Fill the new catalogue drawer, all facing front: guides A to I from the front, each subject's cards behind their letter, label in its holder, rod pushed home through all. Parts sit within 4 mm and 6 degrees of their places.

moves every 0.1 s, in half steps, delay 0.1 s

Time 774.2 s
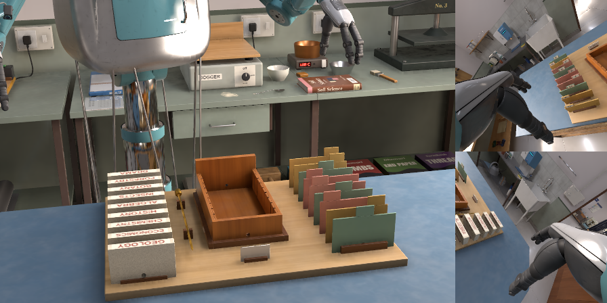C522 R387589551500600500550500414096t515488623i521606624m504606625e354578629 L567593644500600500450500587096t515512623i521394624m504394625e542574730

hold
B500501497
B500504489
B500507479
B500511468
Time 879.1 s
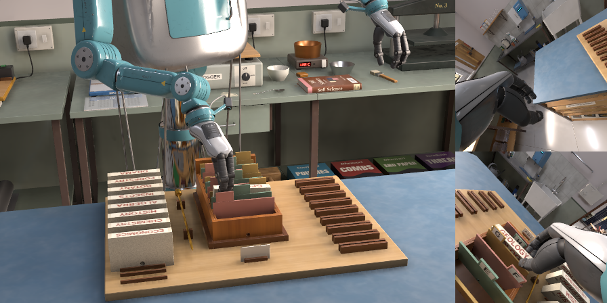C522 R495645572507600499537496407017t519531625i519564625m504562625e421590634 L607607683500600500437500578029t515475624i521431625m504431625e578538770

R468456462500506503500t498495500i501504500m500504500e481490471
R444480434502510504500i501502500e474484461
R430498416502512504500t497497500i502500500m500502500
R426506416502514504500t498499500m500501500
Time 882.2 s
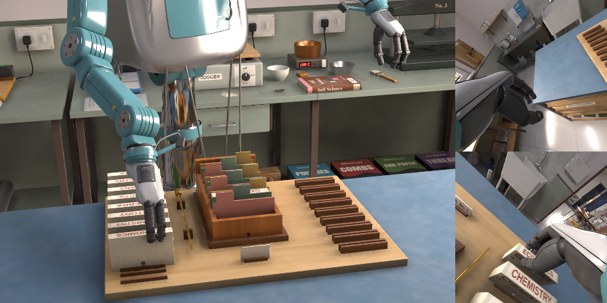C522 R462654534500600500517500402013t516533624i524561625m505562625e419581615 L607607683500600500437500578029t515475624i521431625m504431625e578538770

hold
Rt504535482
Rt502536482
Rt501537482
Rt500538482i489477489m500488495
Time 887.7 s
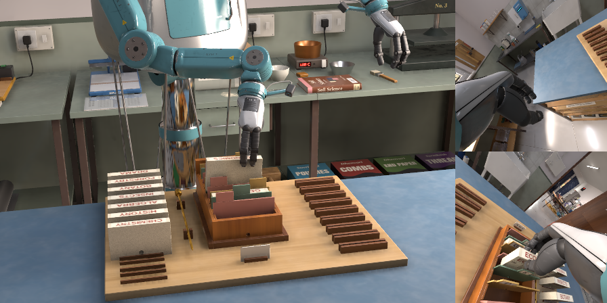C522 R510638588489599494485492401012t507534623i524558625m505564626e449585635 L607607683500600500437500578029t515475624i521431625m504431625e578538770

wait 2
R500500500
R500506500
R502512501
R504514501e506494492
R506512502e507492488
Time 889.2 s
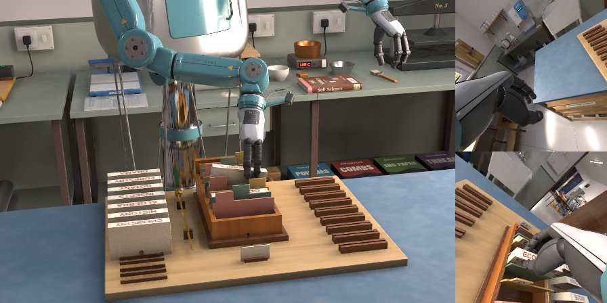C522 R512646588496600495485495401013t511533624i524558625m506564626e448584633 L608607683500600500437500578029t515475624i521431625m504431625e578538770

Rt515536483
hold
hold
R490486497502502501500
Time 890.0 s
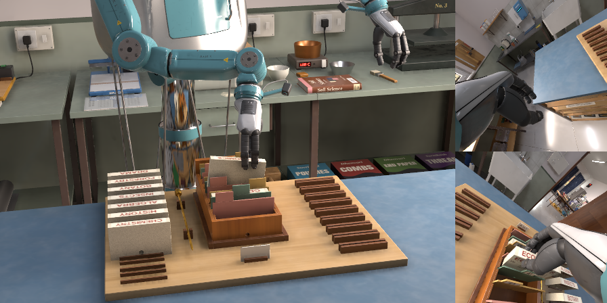C522 R511638588496600496486496401014t513532624i524559625m506564626e445585632 L607607682500600500437500578029t515475624i521431625m504431625e578538770

R500448500
R500450497
R498456499501502498500
R490472500503500485500e470508490
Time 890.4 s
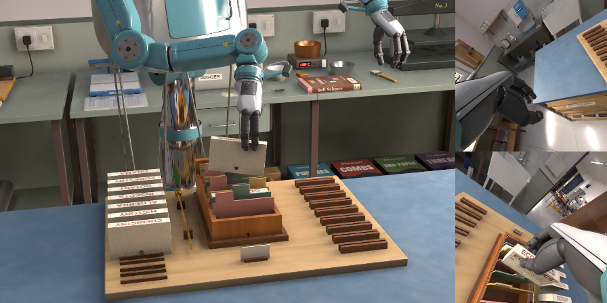C522 R511627588497600496486496401013t519532625i524560625m505560625e445585630 L607607682500600500437500578029t515475624i521431625m504431625e578538770

R481492499507498473500t501538482m500491496e442516495
R484502498505498479500t496538482
R494504498t494538482m500493497
Rm500491496
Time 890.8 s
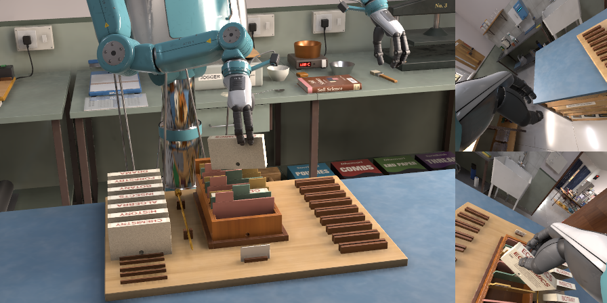C522 R509625588510599499486501401013t518532625i524560625m505560625e437587630 L607607682500600500437500578029t515475624i521431625m504431625e578538770

Rt499538482m500488494
R500500500t505537483m500485493
hold
hold
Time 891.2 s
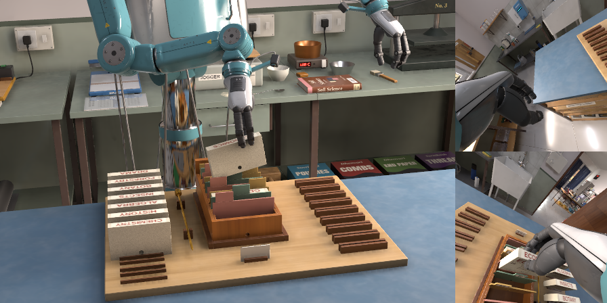C522 R510626588510599499486501401013t507533623i524558624m506565627e437587630 L607607683500600500437500578029t515475624i521431625m504431625e578538770

hold
R498490499
R496484499500500503500
R498492499496504512500
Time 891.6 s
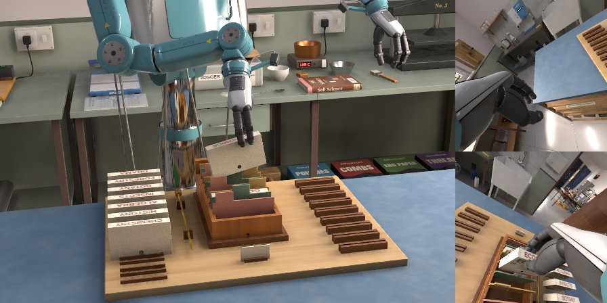C522 R509624588510600500486501401013t508533624i524558624m506565627e436587630 L607607683500600500437500578029t515475624i521431625m504431625e578538770

R506504499492508521500
R510508500491510526500
R510508500491510526500
R504506501494506518500
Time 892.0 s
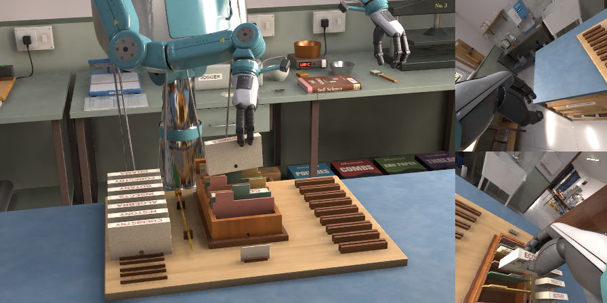C522 R509625587495600495481494402013t507533624i524557624m506565627e443585630 L607607683500600500437500578029t515475624i521431625m504431625e578538770

hold
hold
R500502500
hold
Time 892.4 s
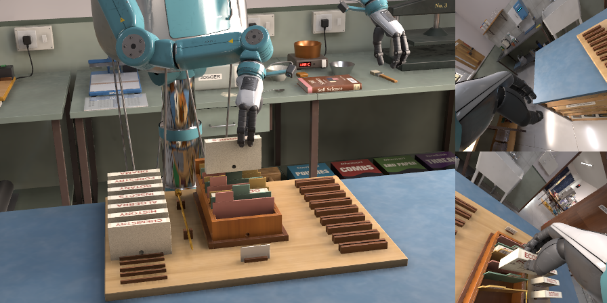C522 R509626587489599493480491403013t507533624i524557624m506565627e448583630 L607607683500600500437500578029t515475624i521431625m504431625e578538770

hold
hold
hold
R500498500502504501500
R500498500502506504500
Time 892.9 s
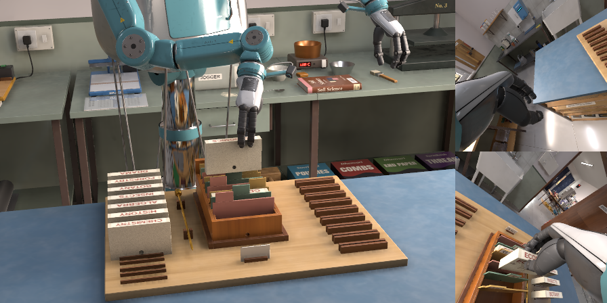C522 R509626587489599493479491403013t507533624i524557624m506565627e448583630 L607607683500600500437500578029t515475624i521431625m504431625e578538770

hold
R500500497
R498508499500502500500
R500518500
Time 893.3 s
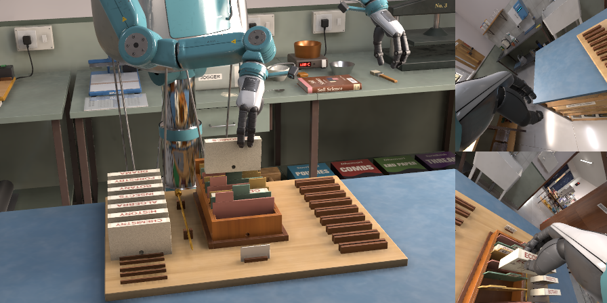C522 R509626587487599494477491403013t507533624i524557624m506565627e449582630 L607607683500600500437500578029t515475624i521431625m504431625e578538770

R502524501
R500528500
R500530500
R500532500
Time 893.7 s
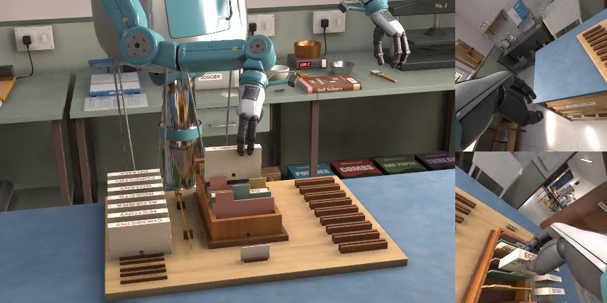C522 R509632587487599494476491403013t507533624i524557624m506565627e450583631 L607607683500600500437500578029t515475624i521431625m504431625e578538770

R500530500
R499526502
R499518502
R500510500
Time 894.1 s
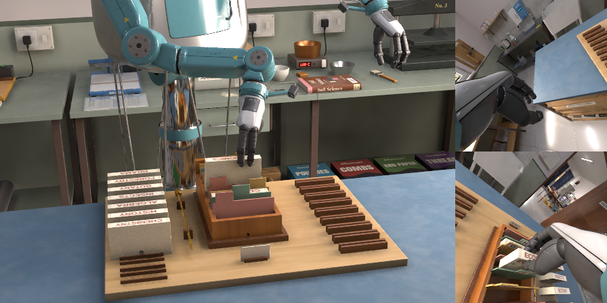C522 R509638587487599494476492403013t507533624i524557624m506565627e450583632 L607607683500600500437500578029t515475624i521431625m504431625e578538770

hold
hold
hold
R500500500499498502500
hold
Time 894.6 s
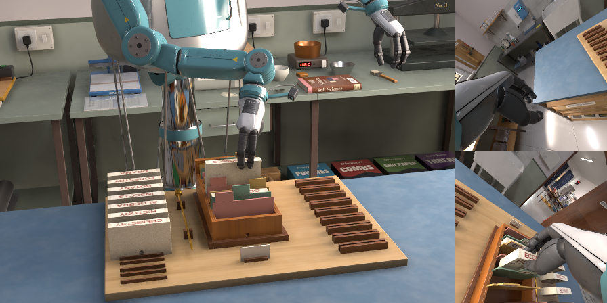C522 R509639587487599494477491403013t507533624i524557624m506565627e451583633 L607607683500600500437500578029t515475624i521431625m504431625e578538770

R502506501e502496491
R503512500e504494488
R504514501e506494492
R506512499e508494493
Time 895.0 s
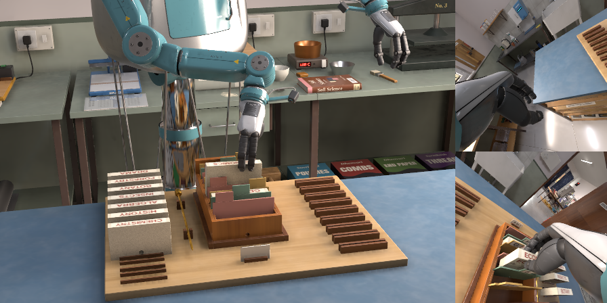C522 R510641587487599494477491403013t507533624i524557624m506565627e451582631 L607607683500600500437500578029t515475624i521431625m504431625e578538770

R504514501e506494495
R500516500e504496495
R496514499501500496500e490500493
R491512498502500491500e478506489
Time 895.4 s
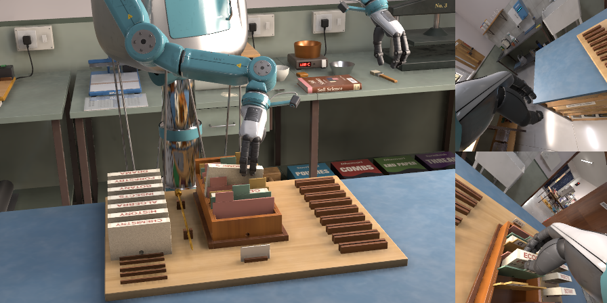C522 R511644587487599494477491403012t507533624i524557624m506565626e452581630 L607607683500600500437500578029t515475624i521431625m504431625e578538770

R491516498503500490500
R493518500503500492500
R494516498502500494500
R496510499
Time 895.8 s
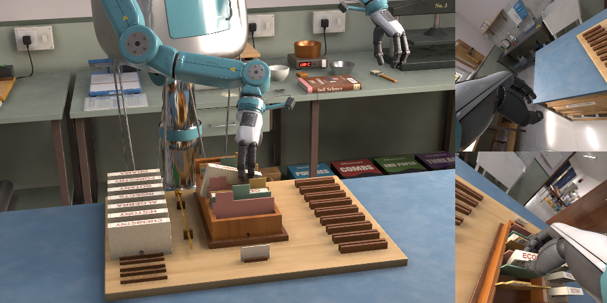C522 R510646587493600495477493403012t506533623i524557624m506564626e449582629 L607607683500600500437500578029t515475624i521431625m504431625e578538770

hold
R497504500
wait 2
R496480499
R496458499
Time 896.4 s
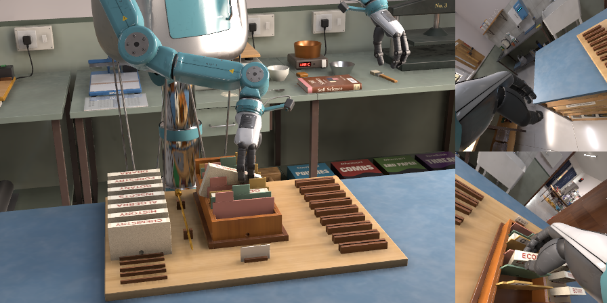C522 R509647587494600495477494403012t506533623i524557624m506564626e448583629 L607607683500600500437500578029t515475624i521431625m504431625e578538770

R498448499
R501448498
R503448500
R501448498
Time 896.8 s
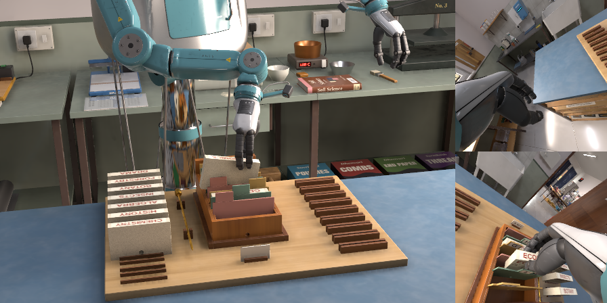C522 R509638587494600495477494403012t505534623i524557624m506565626e445583627 L607607682500600500437500578029t515475624i521431625m504431625e578538770

R498448499
R500452500501500498500
R500472500502500487500e480502490
R499492502502498474500e459510495
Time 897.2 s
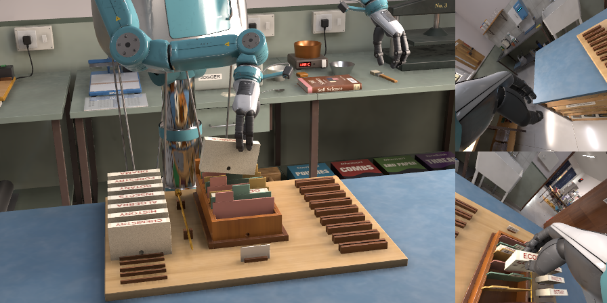C522 R509627587495600495477494403012t505534623i524556624m507565627e444582625 L607607683500600500437500578029t515475624i521431625m504431625e578538770

R496504502501498468500e447518501
R499504502501498468500
R500502500500498480500
R500502500
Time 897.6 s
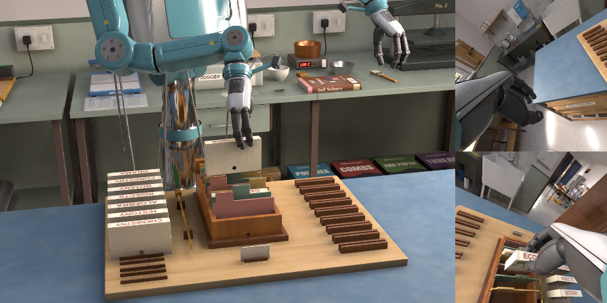C522 R509626587516599497478500403012t505534623i524556624m507565627e435585625 L607607683500600500437500578029t515475624i521431625m504431625e578538770

hold
hold
hold
R504500501502508514500
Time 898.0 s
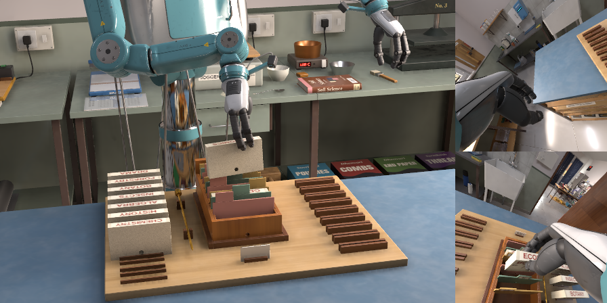C522 R510627587519598496478501402012t505534623i524556624m507565627e433586625 L607607683500600500437500578029t515475624i521431625m504431625e578538770

R506502502502514524500
R506502502501512518500
hold
R498506499
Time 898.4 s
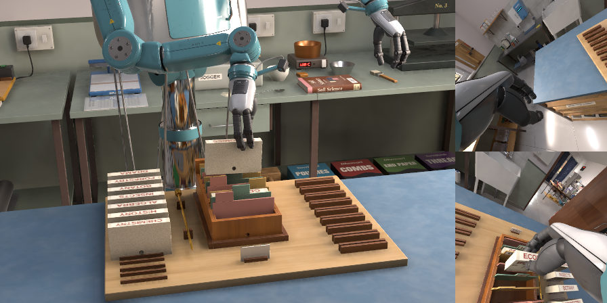C522 R510627587508600497471499404011t505534623i524556624m507565627e441584626 L607607683500600500437500578029t515475624i521431625m504431625e578538770

R498514499
R500522500
R502528501
R499534502
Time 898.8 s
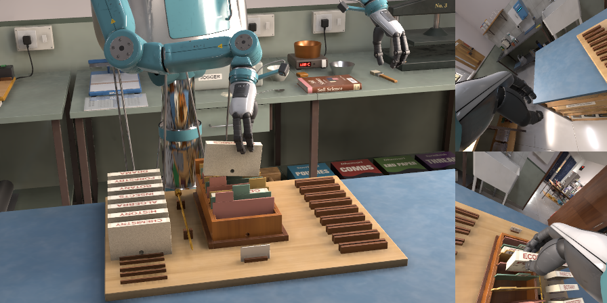C522 R510630587508600496471499404011t505534623i523556624m507565626e441584626 L607607683500600500437500578029t515475624i521431625m504431625e578538770

R494538501
R491540498
R491548498
R491542498
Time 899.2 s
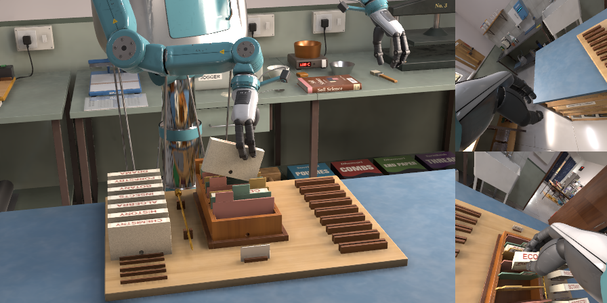C522 R511634588508600496471498404010t502534622i523554623m507564626e442584628 L607607683500600500437501578029t515475624i521431625m504431625e578538770

R493532500
hold
hold
hold
